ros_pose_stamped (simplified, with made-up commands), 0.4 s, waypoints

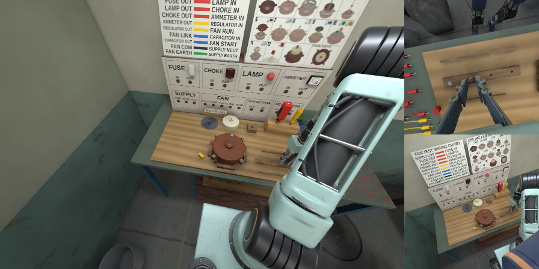R 419 -227 64, -1 0 -100, -10 99 0, 23. Base. Camera -5 150 721, 61 12 -78, 19 -98 0
pose: {position: {x: 0.4194, y: -0.2271, z: 0.0642}, orientation: {x: 0.050, y: -0.999, z: 0.001, w: 0.006}}
gripper: {position: 0.0232}
base: {forward: 0.0000, left: 0.0000, turn_left: 0.000}

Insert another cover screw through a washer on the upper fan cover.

pose: {position: {x: 0.4185, y: -0.2273, z: 0.0568}, orientation: {x: 0.049, y: -0.999, z: 0.001, w: 0.004}}
base: {forward: -0.0001, left: 0.0002, turn_left: 0.000}
